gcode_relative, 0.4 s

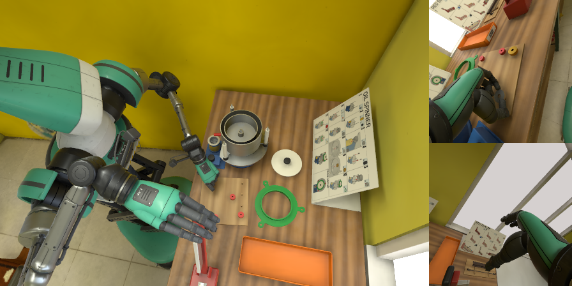R 452 -219 571, 49 -9 -87, 85 -15 50, 96, tips 15 -12 123, 21 106 124, 4 106 125, -13 107 122, -28 104 102. L 363 56 21, 0 0 -100, -73 68 0, 13, tips 17 -26 107, 17 -65 108, 6 -44 68, -10 -40 60, -21 -40 55. Base. Camera 574 -343 1129, -18 47 -86, 97 22 -8

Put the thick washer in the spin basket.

T2 G91 G1 X0.4 Y0.1 Z2.3 A0.0 B0.0 C0.0 S0.0
T2 M100 (middle) 0.0 -0.1 -3.9
T2 M100 (ring) 0.1 -0.9 -2.2
T2 M100 (little) -0.5 -1.4 -3.4
